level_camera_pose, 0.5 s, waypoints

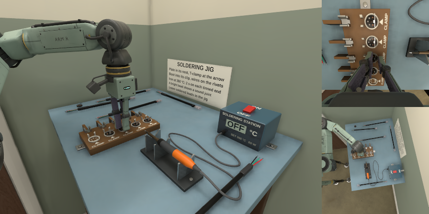R -113 238 446, 0 100 0, 62 0 -79, 14. Base. Camera 283, 0 38 92, 100 0 0
R472560361500600500562500421014 B500500500

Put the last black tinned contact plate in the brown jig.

R469549365501600501572500431023
